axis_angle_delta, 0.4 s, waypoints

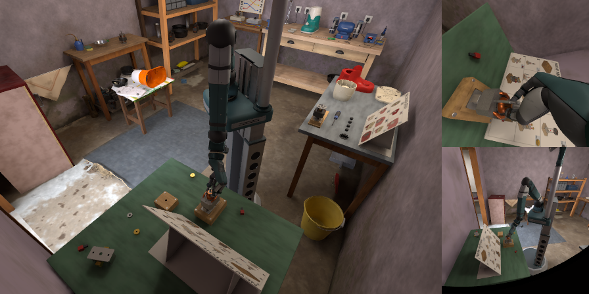R 296 391 135, 52 5 -85, -10 100 0, 7, tips 15 32 124, 17 62 125, 7 45 63. Base. Camera 508 912 883, -33 -67 -67, -91 42 2

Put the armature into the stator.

position: 0.0 0.0 -0.2; gripper: 0.0; thumb: 0.1 1.3 -0.4; index: 0.1 -1.3 -0.4; middle: 0.0 0.0 0.0
base: 0.0 0.0 0.0
